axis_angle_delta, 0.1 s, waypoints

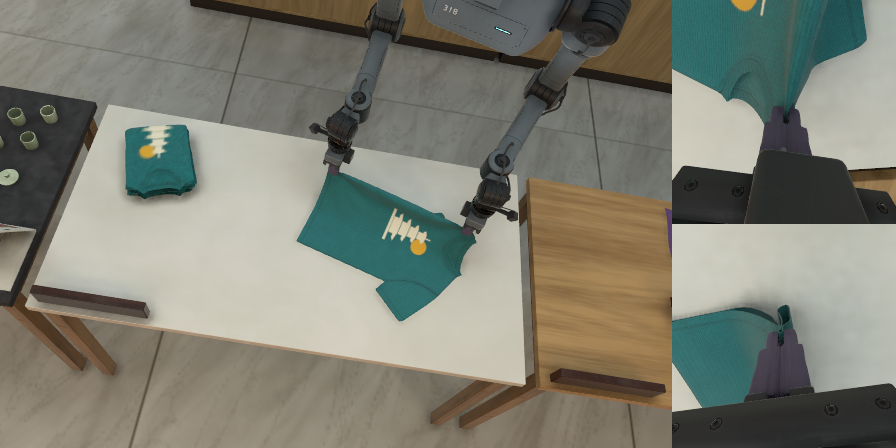R 294 -221 114, 0 0 -100, -100 1 0, 4. L 300 216 114, 0 0 -100, -100 0 0, 4. Base. Camera 1258 23 1555, -48 -10 -87, -40 91 12

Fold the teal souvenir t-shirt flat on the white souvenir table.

right position: 0.6 -0.3 2.3; rotation: 0.80 0.49 -0.34 0.3; gripper: 0.0
left position: 0.4 0.1 2.3; rotation: 0.16 0.84 0.52 0.6; gripper: 0.1
base: 0.0 0.0 0.0
